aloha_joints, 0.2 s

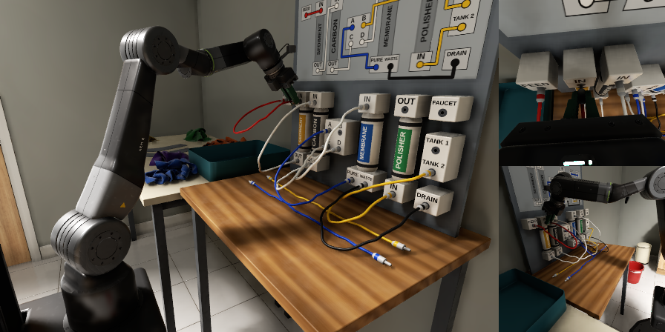R joints -25 34 45 -17 66 26, 733 175 1108, 63 0 -78, 0 -100 1, 12. Torso joints 273. Base. Camera 90 -628 1171, 47 83 -29, 87 -50 -1
[-0.430, 0.587, 0.779, -0.297, 1.155, 0.461, 0.11, 0.273, 0.000, 0.000, 0.000]

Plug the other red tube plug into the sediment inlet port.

[-0.427, 0.598, 0.763, -0.294, 1.155, 0.455, 0.00, 0.273, 0.000, 0.000, 0.000]
